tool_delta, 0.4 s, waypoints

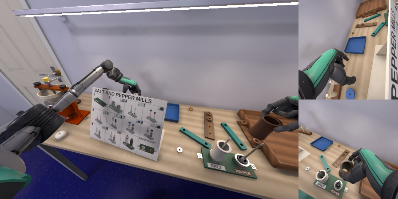R 403 265 221, -41 91 6, 15 0 99, 28, tips 15 17 124, 16 74 125, 7 45 63, -10 43 55, -22 42 51. L -105 356 494, 7 98 -16, -92 0 -39, 41, tips 15 -8 124, 15 -85 126, 6 -43 74, -10 -40 66, -22 -39 59. Base. Camera 508, -1 60 80, 100 2 0

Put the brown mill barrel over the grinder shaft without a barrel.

R471463475506501491485t501517497i501484496m500500500r499500500l500500500 L500500500500500500501t500500500i500500500m500500500r500500500l500500500 B500500500
